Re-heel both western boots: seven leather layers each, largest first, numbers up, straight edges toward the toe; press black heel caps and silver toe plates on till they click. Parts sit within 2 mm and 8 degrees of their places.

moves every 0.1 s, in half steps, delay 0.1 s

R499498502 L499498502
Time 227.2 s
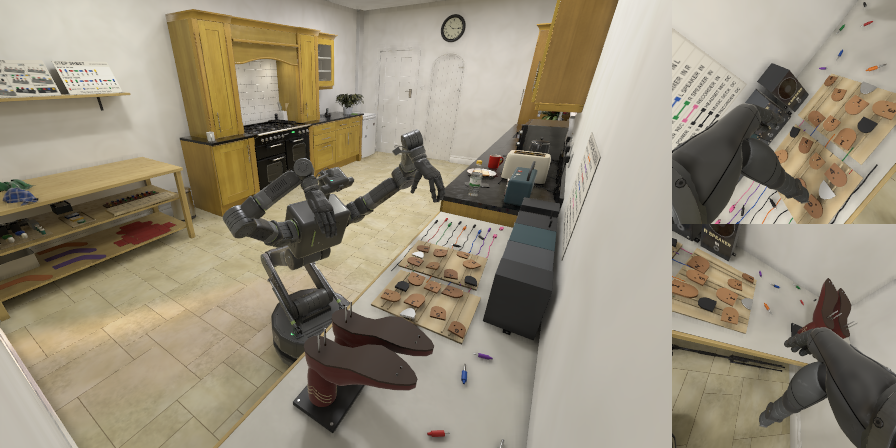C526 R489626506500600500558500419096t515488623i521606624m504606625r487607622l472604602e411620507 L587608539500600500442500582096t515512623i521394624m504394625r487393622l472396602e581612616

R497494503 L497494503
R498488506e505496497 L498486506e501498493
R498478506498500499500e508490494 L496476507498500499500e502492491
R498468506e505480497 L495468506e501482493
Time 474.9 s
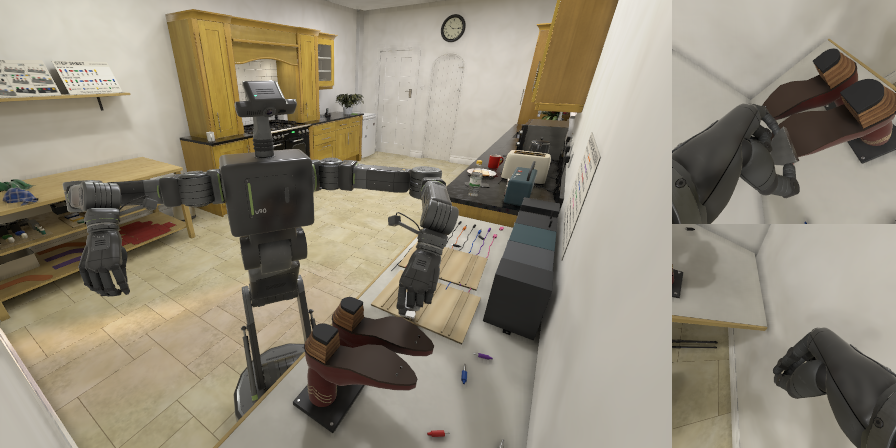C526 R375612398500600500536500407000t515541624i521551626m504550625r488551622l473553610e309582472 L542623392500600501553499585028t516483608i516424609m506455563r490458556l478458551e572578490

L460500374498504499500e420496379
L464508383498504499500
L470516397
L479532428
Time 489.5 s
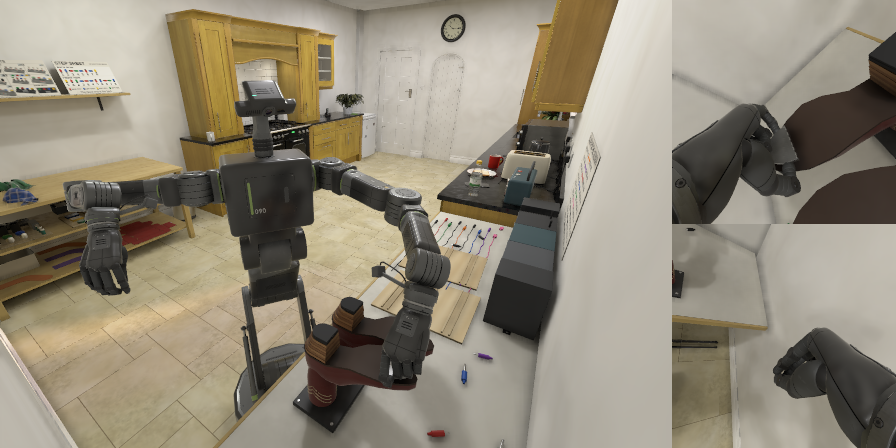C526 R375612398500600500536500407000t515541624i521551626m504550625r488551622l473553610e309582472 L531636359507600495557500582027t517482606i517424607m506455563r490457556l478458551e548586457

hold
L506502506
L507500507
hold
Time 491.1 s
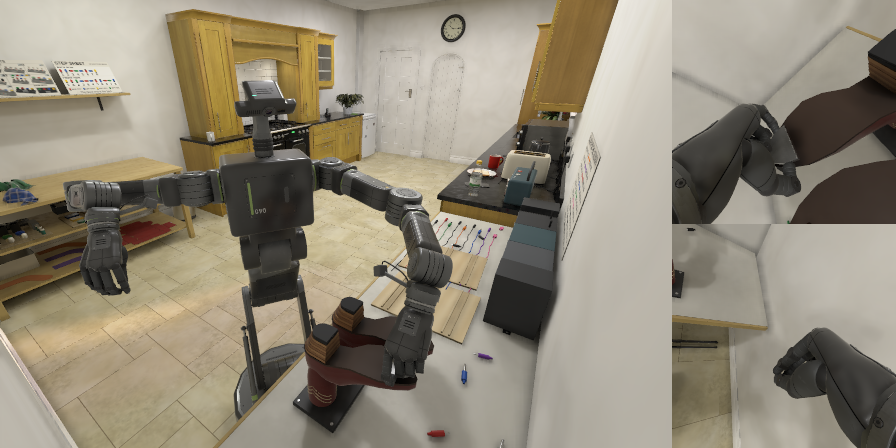C526 R375612398500600500536500407000t515541624i521551626m504550625r488551622l473553610e309582472 L533636360507600495557500582027t517482606i517424607m506455563r490457556l478458551e549586457

L504500498
L504496500
L504498500
L503502502
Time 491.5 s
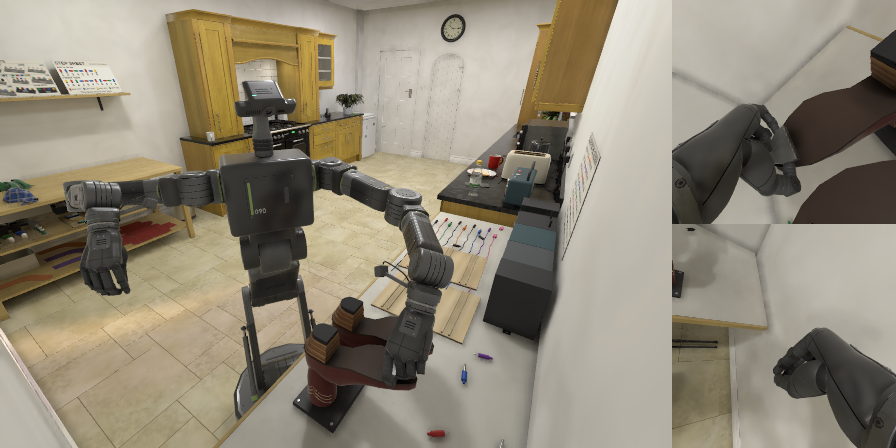C526 R375612398500600500536500407000t515541624i521551626m504550625r488551622l473553610e309582472 L533636359507600495557500582027t517481607i517424607m506455563r490457556l478458551e548586457

L501504503
L501506503
L502506504
hold
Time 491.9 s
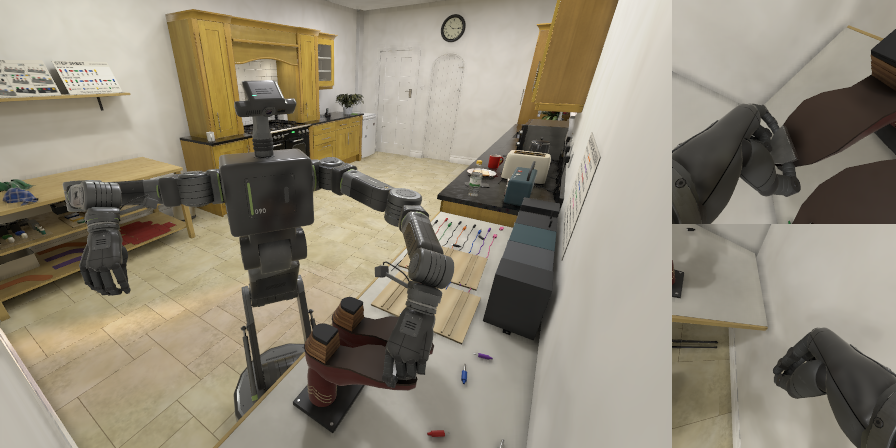C526 R375612398500600500536500407000t515541624i521551626m504550625r488551622l473553610e309582472 L533636359507600495557500582027t517481606i517424607m506455563r490457556l478458551e548586457

L502508504
L503508502
L503510502
hold
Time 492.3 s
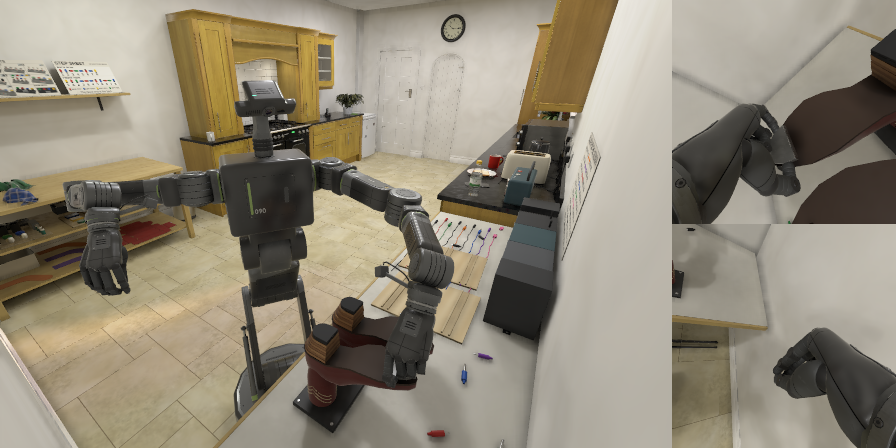C526 R375612398500600500536500407000t515541624i521551626m504550625r488551622l473553610e309582472 L533636359507600494557501582027t517481606i517424607m506455563r490457556l478458551e548586457

hold
L503508502503500499500
hold
hold
L502508504
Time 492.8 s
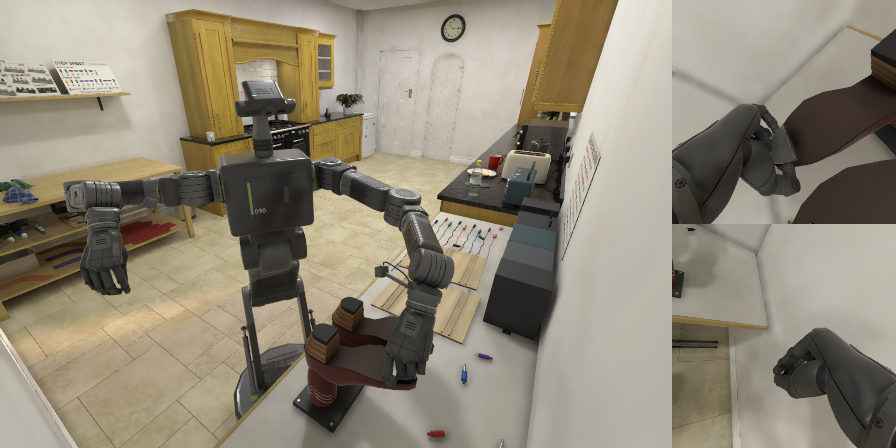C526 R375612398500600500536500407000t515541624i521551626m504550625r488551622l473553610e309582472 L533636359507600495557500582027t517481606i517424606m506455563r490457556l478458551e548586457

L502506504
L504504500
L502504501
L502502501
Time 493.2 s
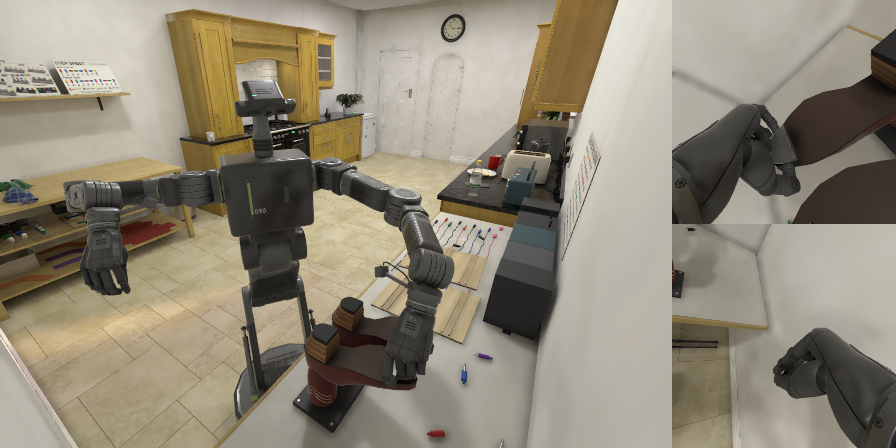C526 R375612398500600500536500407000t515541624i521551626m504550625r488551622l473553610e309582472 L533636359507600495557500582027t517481606i517424606m506455563r490457556l478458551e548586457

L501502498
hold
L499500497
L498500496
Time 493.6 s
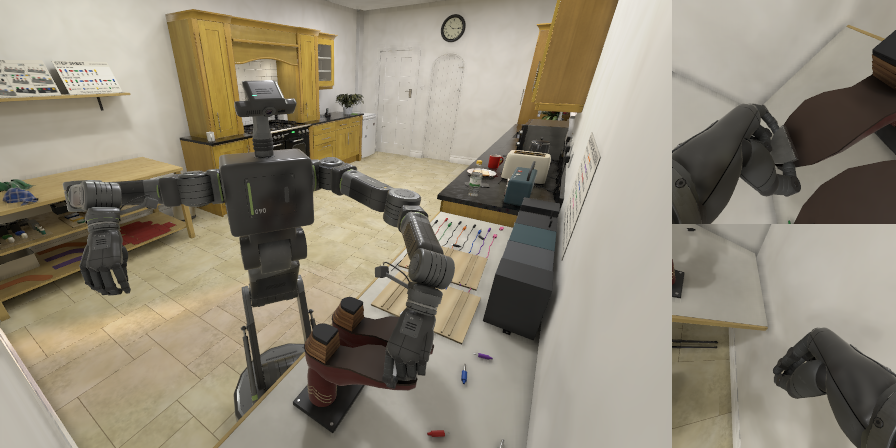C526 R375612398500600500536500407000t515541624i521551626m504550625r488551622l473553610e309582472 L533636359507600495557500582027t517481606i517424606m506455563r490457556l478458551e547586456

hold
L497498501
L497498501
L497500498
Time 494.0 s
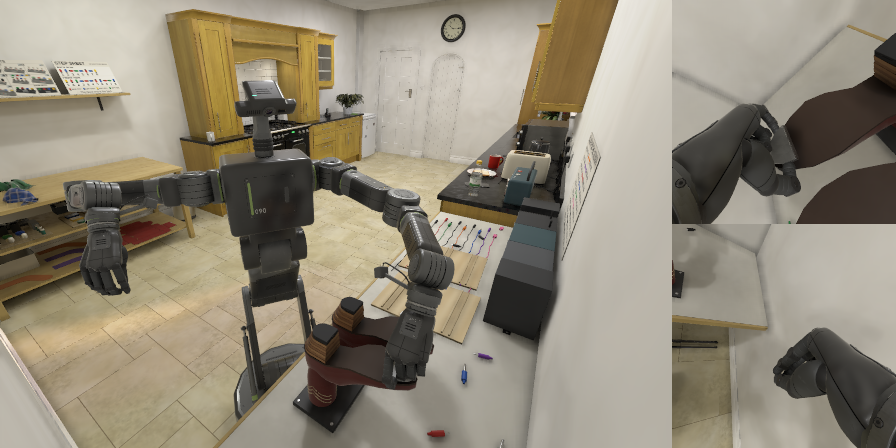C526 R375612398500600500536500407000t515541624i521551626m504550625r488551622l473553610e309582472 L533636358507600496557499582027t517481607i517424606m506455563r490457556l478458551e547586456

L498504499
hold
L497506501
hold
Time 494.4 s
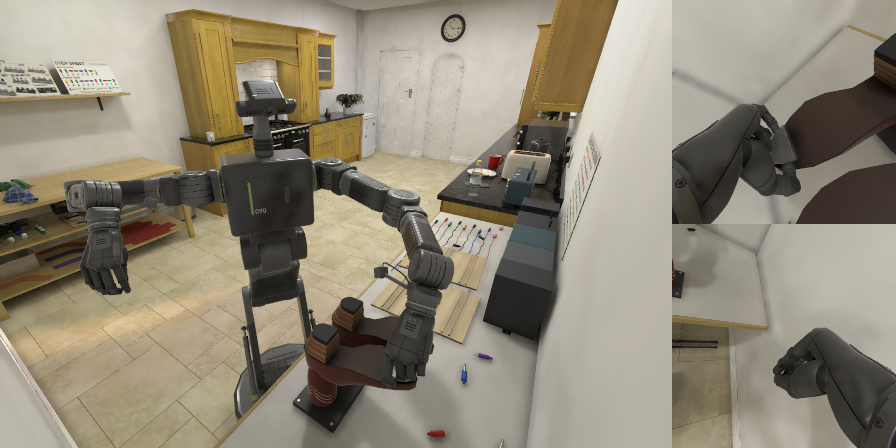C526 R375612398500600500536500407000t515541624i521551626m504550625r488551622l473553610e309582472 L533636358507600495557500582027t517481607i517424606m506455563r490457556l478458551e547586456

L499508502
hold
L501508503
hold
hold
